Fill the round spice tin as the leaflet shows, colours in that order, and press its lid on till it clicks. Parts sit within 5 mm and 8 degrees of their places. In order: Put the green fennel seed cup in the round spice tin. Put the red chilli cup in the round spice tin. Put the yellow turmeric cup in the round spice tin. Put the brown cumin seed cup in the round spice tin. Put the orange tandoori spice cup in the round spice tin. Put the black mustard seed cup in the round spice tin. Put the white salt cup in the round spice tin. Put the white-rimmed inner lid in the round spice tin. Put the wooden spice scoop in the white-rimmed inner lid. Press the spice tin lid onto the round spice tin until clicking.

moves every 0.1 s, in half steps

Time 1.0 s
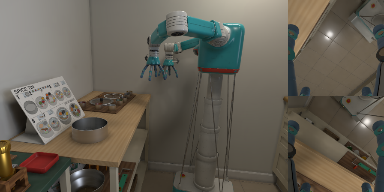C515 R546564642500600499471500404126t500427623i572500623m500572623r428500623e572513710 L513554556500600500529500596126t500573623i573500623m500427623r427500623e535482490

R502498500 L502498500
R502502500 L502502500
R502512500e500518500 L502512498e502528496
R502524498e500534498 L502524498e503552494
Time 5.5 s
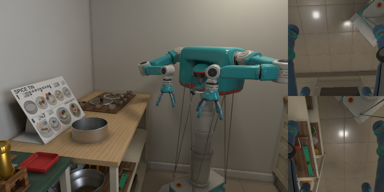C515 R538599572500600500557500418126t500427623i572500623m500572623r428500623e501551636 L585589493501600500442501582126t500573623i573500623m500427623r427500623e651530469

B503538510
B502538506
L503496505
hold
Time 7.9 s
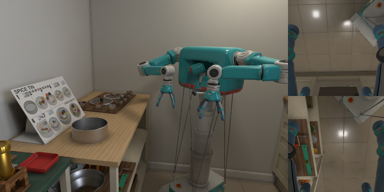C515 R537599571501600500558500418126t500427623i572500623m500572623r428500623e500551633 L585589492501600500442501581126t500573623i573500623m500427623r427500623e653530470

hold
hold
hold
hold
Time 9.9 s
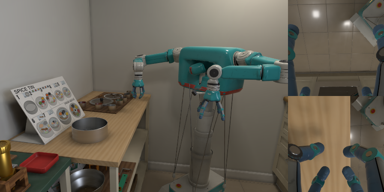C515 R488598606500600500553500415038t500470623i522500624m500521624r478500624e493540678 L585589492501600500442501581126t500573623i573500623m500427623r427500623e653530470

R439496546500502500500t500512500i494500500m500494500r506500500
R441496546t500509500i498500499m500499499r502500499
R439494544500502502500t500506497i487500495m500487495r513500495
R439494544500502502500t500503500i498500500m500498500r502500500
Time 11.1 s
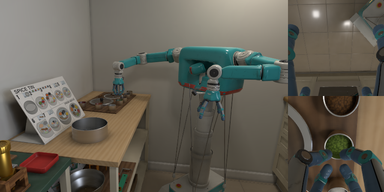C515 R449602634500600500550500413020t500483623i517500623m500517623r483500623e496536690 L585589492501600500442501581126t500573623i573500623m500427623r427500623e653530470

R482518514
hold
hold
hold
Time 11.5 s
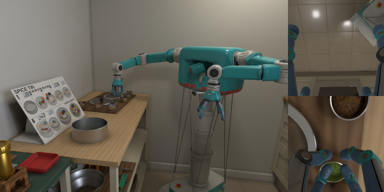C515 R448603636500600500550500414021t500483623i517500623m500517623r483500623e496537689 L585589492501600500442501581126t500573623i573500623m500427623r427500623e653530470

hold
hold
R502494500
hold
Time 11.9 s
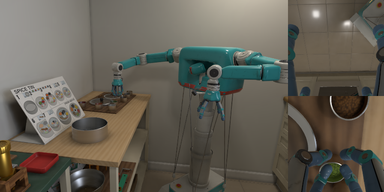C515 R448603635500600500550500414021t500483623i517500623m500517623r483500623e496537689 L585589492501600500442501581126t500573623i573500623m500427623r427500623e653530470

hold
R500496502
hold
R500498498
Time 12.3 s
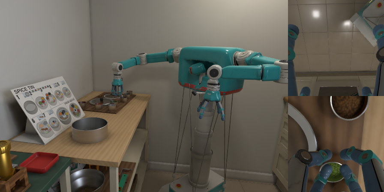C515 R448603636500600500550500413021t500483623i517500623m500517623r483500623e496537689 L585589492501600500442501581126t500573623i573500623m500427623r427500623e653530470

R491502489
R477506477
R465510462
R458512455
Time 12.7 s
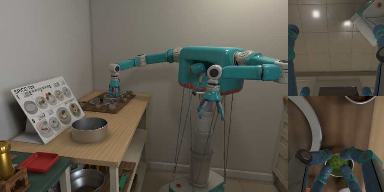C515 R442605629500600500550500414021t500483623i517500623m500517623r483500623e494539682 L585589492501600500442501581126t500573623i573500623m500427623r427500623e653530470

R463510460
R474506473
R488500487
R498498496
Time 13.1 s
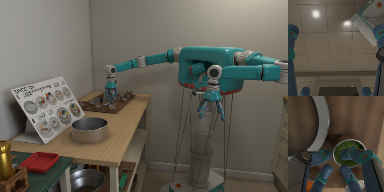C515 R437607624500600500550500414021t500483623i517500623m500517623r483500623e492542671 L585589492501600500442501581126t500573623i573500623m500427623r427500623e653530470

hold
hold
R498512500
R498528500t500504500i496500500m500496500r504500500
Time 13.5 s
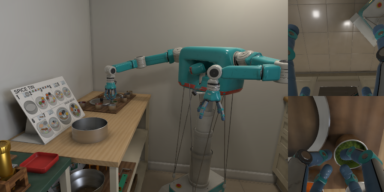C515 R437609624500600500550500413021t500483623i517500623m500517623r483500623e492542670 L585589492501600500442501581126t500573623i573500623m500427623r427500623e653530470

R500530500t500505500i495500500m500495500r505500500
R500522502t500505500i495500500m500495500r505500500
R502510502t500505500i495500500m500495500r505500500
Rt500505500i495500500m500495500r505500500
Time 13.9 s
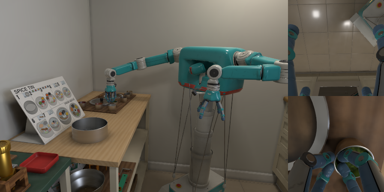C515 R437613624500600500550500414009t500489623i512500623m500512623r488500623e493545668 L585589492501600500442501581126t500573623i573500623m500427623r427500623e653530470

Rt500505500i495500500m500495500r506500500
Rt500502500i494500500m500494500r506500500
Rt500500499i493500499m500494499r501500499
Rt500505498i494500497m500495497r506500497
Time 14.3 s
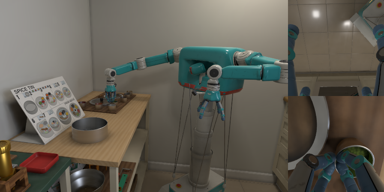C515 R437613624500600500550500414005t500490624i509500625m500508624r490500624e493545668 L585589492501600500442501581126t500573623i573500623m500427623r427500623e653530470

Rt500511494i486500491m500487492r515500491
Rt500517490i480500485m500480486r523500485
Rt500517489i478500484m500478484r524500483
Rr523500484
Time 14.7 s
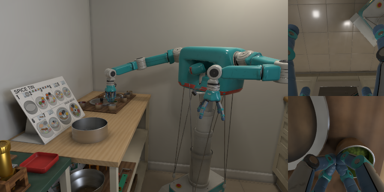C515 R437613624500600500550500414001t500492623i507500623m500507623r492500623e493545668 L585589492501600500442501581126t500573623i573500623m500427623r427500623e653530470

Rt500516490m500479485
hold
R500494500e498492498
R500474500
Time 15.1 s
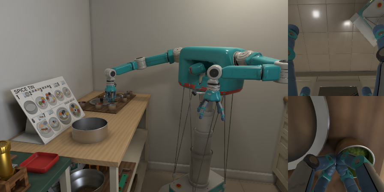C515 R436612624500600500550500414001t500492623i507500623m500507623r492500623e492544668 L585589492501600500442501581126t500573623i573500623m500427623r427500623e653530470

R500450502
R502420502
R502402502
R502408500
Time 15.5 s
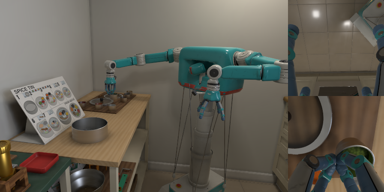C515 R436595624499600500550500414001t500492623i507500623m500507623r492500623e491537672 L585589492501600500442501581126t500573623i573500623m500427623r427500623e653530470

R502428500
R502460500
R502486502
Ri480499486m499479486r522499485
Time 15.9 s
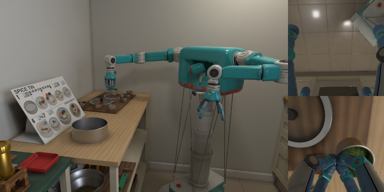C515 R436589624500600500550500414001t500492623i507500623m500507623r492500623e491533673 L585589492501600500442501581126t500573623i573500623m500427623r427500623e653530470

hold
hold
Ri480499486m499479486r522499485
Ri480499486m499479486r522499485
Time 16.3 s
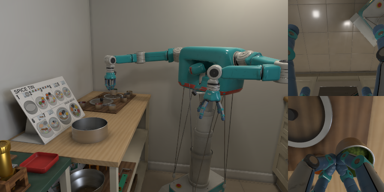C515 R436589624500600500550500414001t500492623i507500623m500507623r492500623e491533673 L585589492501600500442501581126t500573623i573500623m500427623r427500623e653530470

Ri480499486m499479486r522499485
R502496502i480499486m499479486r522499485
Ri480499486m499479486r522499485
Ri480498486m499479486r522498485
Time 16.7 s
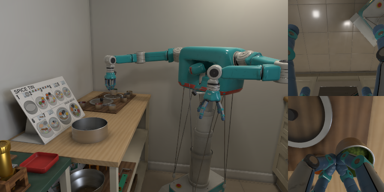C515 R437589624500600500550500414001t500492623i507500623m500507623r492500623e491533673 L585589492501600500442501581126t500573623i573500623m500427623r427500623e653530470

Ri480498486m499479486r522498485
Ri480498486m499479486r522498485 B503500503
Ri480498486m499479486r522498485 B513500513
Ri480498486m499479486r522498485 B526501529
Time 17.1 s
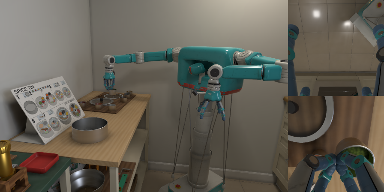C515 R435588621499600500551500414001t500492623i507500623m500507623r492500623e488533670 L585588491500600500440501580126t500573623i573500623m500427623r427500623e653530469

R495500493i480498486m499479486r522498485 B538502543
Ri480498486m498479486r522498485 L499502494 B548502553
R500498498i480498486m498479486r522498485 B557503561
R500498498i480498486m498479486r522498485 B561505562
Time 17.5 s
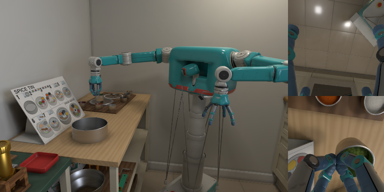C515 R417589573500600500566500425001t500492623i507500623m500507623r492500623e464533636 L589588473501600500427501568126t500573623i573500623m500427623r427500623e659530464

Ri480498486m498479486r522498485 B561506560
Ri480498486m498479485r522498485 B557508552
R503496505t499516490i480498486m498479485r522498485 B550509535
Rt499516490i480498486m498479486r522498485 B541510519
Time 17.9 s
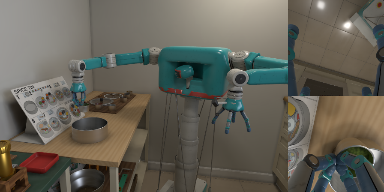C515 R408589519500600500580500440001t500492623i507500623m500507623r492500623e441533589 L597589456501600500415501552126t500573623i573500623m500427623r427500623e668530462

R502494507t499516490i480498486m498479486r522498485 B528512506
R502492509t499516490i480498486m498479486r522498485 L501496504 B514513492
R503492511t499516490i480498486m498479486r522498485
Rt499516490i480497486m498479485r522498485
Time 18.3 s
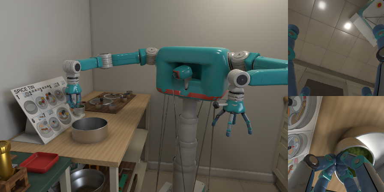C515 R405589514500600500580500440001t500492623i507500623m500507623r492500623e436533580 L594589451501600500414500552126t500573623i573500623m500427623r427500623e666530457

Rt499516490i480497486m498479485r522497485
Rt499516490i480497486m498479485r522497485
Rt499516490i480497486m498479486r522497485
Rt499516490i480497486m498479486r522497485
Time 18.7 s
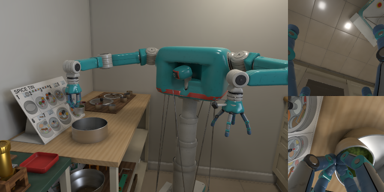C515 R405589514500600500580500440001t500492623i507500623m500507623r492500623e437533581 L594589451501600500415501552126t500573623i573500623m500427623r427500623e665530456

Rt499516490i480497486m498479486r522497485 L501496504
Rt499516490i480497487m498479486r522497485
Rt499516490i480497487m498479486r522497485
Ri480497486m498479485r522497484 B500500500
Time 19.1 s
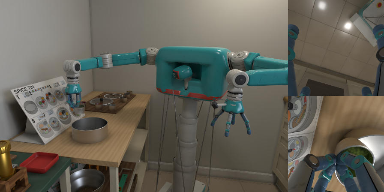C515 R405589514500600500580500440001t500492623i507500623m500507623r492500623e437533581 L593589451501600500415501552126t500573623i573500623m500427623r427500623e665530456

R513496499500502500500t499516490i480497486m498479486r523497485
R528498489500506500500t499516490i480497486m498479486r522497485
R550498485500512500500t499516490i480497486m498479486r522497485
R568496477500518500500i480497486m498479485r523497484
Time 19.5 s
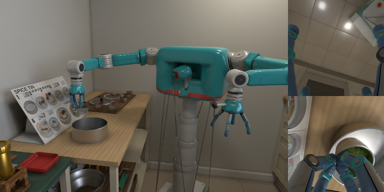C515 R413589512500600500576500435001t500492623i507500623m500507623r492500623e436533581 L593589451501600500415501552126t500573623i573500623m500427623r427500623e664530456

R579500468500520500500i480497486m498479485r523497484
R582502465500522500500t499516490i480497487m498480486r523497485
R584506467500524500500t499516490i480497487m498480486r522497485 L502498501
R583510469500522500500t499516490i480497487m498480486r522497485
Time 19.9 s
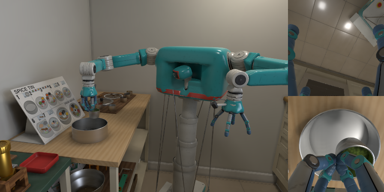C515 R430590504499600500564501423001t500492623i507500623m500507623r492500623e438536577 L593589451501600500415501552126t500573623i573500623m500427623r427500623e664530456

R569518475500514500500i480497486m498480485r523497484
R548520482t499516490i480497486m498480486r523497484
R527514491499502498500t499516490i480497487m497480486r522497485
R511504497i480497486m497480486r522497484
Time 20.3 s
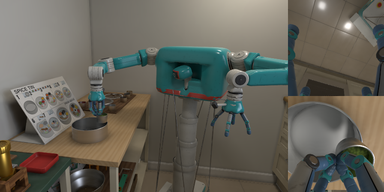C515 R439594501500600500560500420001t500492623i507500623m500507623r492500623e440539574 L593589451501600500415501552126t500573623i573500623m500427623r427500623e665530456

Rt499516489i480497486m497480486r522497484
Rt499516489i480497486m497480486r522497484
Rt499516490i480497487m497480487r522497485
Rt499516490i480497486m497480486r522497485
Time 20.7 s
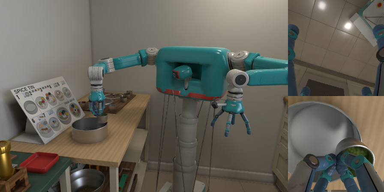C515 R440594501500600500560500420001t500493623i507500623m500507623r493500623e440540574 L594589451501600500415501552126t500573623i573500623m500427623r427500623e665530456

R498498499t499516490i480497486m497480486r522497485
R489508489501500498500t499516490i480497487m497480486r522497485
R484522483503500497500t499516490i480497487m497480486r522497485
R491534487t499516490i480497487m497480486r522497485
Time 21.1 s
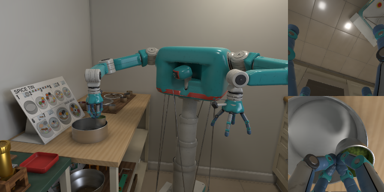C515 R437598498502600501560500420001t500492623i507500623m500507623r493500623e441541571 L594589451501600500415501552126t500573623i573500623m500427623r427500623e665530456

R499540496501500498500t499516490i480497486m497480486r522497485e507512489
R503544503t499516490i480496486m497480486r522497485
R503542503t499516490i480496486m497480486r522497485
R503544503t499516490i480496487m497480487r522497485
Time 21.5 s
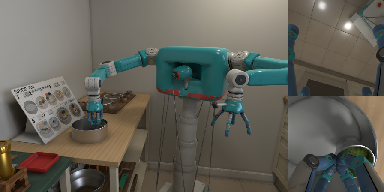C515 R438608498502600501560500420001t500492623i507500623m500507623r493500623e443544569 L594589451501600500415501552126t500573623i573500623m500427623r427500623e665530456

R501540502t499516490i480496487m497480486r522497485
R501530502t499516490i481496487m497480486r522496485
R502520501t499516490i480496487m497480487r522496485
Rt499516490i480496487m497480487r522496485
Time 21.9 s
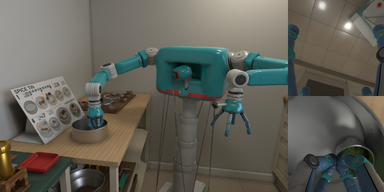C515 R438615498502600501560500420001t500492623i507500623m500507623r493500623e444548568 L594589451501600500415501552126t500573623i573500623m500427623r427500623e665530456

R499500502t499516490i480496487m497480487r522496485
Rt499516490i481496487m497480487r522496485 L499498502
Rt499516490i481496487m497480487r522496485
Rt499511494i487498492m498486492r515498491
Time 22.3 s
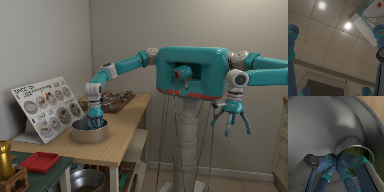C515 R438615498502600501560499420001t500492623i507500623m500507623r493500623e444548568 L594589451501600500415501552126t500573623i573500623m500427623r427500623e665530456

Rt500503498i497499498m499497498r504499498
R499498502t500499500i501500500m500501500r499500500
Rt500498500i502500500m500502500r498500500
R501498502t500497500i503500500m500503500r497500500
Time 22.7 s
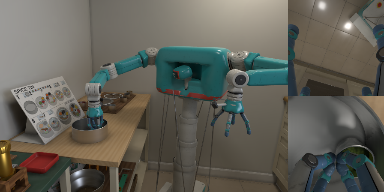C515 R438614498502600501560499420005t500490623i509500623m500509623r490500623e444548568 L594589451501600500415501552126t500573623i573500623m500427623r427500623e665530456

R501498502t500496500i504500500m500504500r497500500
Rr497500500
Rt500499500i503500500m500503500
R499488502i501500500m500501500
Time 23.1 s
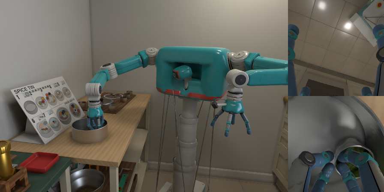C515 R438615498502600501560500420012t500487623i513500623m500512623r487500623e444548568 L594589451501600500415501552126t500573623i573500623m500427623r427500623e665530456

R499466502
R501440504t500496500i504500500m500504500r496500500
R503422519500502500500
R503424540500504500500m500504500
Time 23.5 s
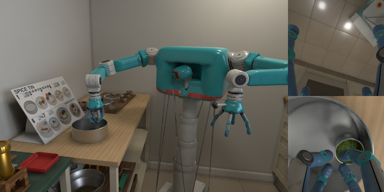C515 R438602500502600501559500419018t500484623i516500623m500515623r484500623e442543571 L594589451501600500415501552126t500573623i573500623m500427623r427500623e665530456

R504450569500506500500
R505476595500508500500
R506490605500510500500
R504496605500512500500
